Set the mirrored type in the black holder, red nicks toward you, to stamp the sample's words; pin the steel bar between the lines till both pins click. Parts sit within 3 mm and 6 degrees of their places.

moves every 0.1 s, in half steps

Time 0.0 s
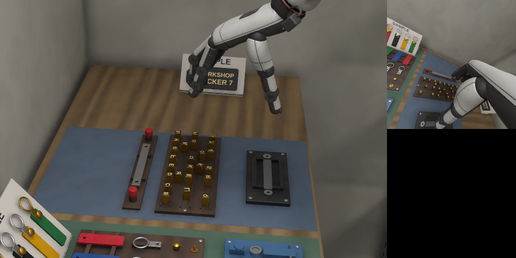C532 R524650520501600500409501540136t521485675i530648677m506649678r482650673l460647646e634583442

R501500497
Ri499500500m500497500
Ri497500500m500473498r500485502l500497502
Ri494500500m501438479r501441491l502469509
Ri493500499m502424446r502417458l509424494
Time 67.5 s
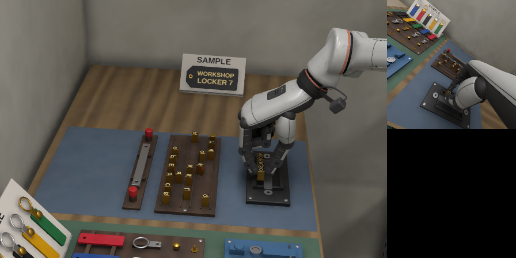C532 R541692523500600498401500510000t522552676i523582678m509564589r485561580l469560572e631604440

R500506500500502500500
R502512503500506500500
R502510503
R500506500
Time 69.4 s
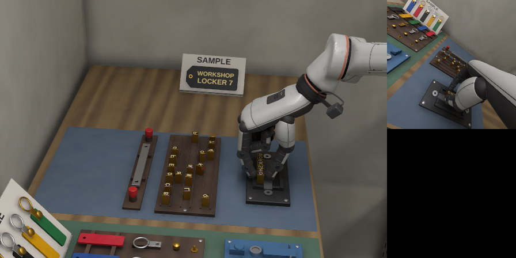C532 R541696524500600498401500513004t522549677i523585678m509564589r485561580l469560572e629604442

R501496497m500501505r501496505
R501478497i499501500m500499507r500498508l501497507
R497458502t500499500m499498511r500499506l502496506
R480456521501500502500r500500504l501498507
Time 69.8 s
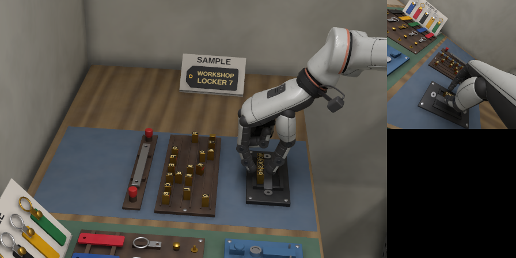C532 R540691525500600499401500513006t522547677i522587678m509563597r486558587l469556579e630604441

R459468546m499501505r500500503l501500505
R446482563501498502500m500500503r500500503
R441494570m500500503r500500503l501500503
R441500570500500504500r500500503
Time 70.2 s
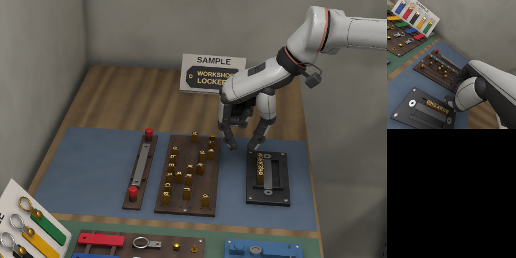C532 R530686538499600499401499512006t522547677i522587678m509562604r486558591l470556584e621603454

R441502570501500506500m500500502r500500503
R441500570503498505500
R438500569
R440502568503500505500
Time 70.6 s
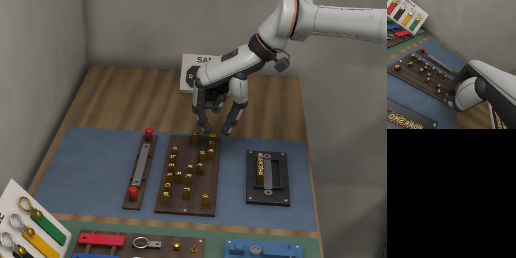C532 R518687552497600498401498511006t522547677i522587678m509562605r486557594l470555585e610606471

R447504564
R462514547503500505500
R476524527
R490518510
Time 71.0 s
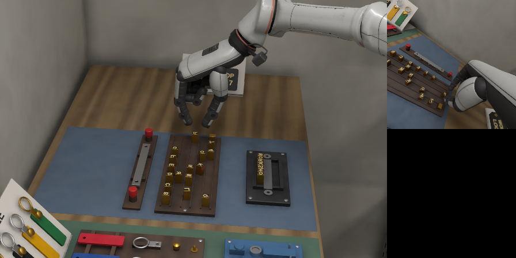C532 R507690565496600499401496510006t522547677i522587678m509562605r486557594l470555585e602611482

hold
hold
hold
R502512492
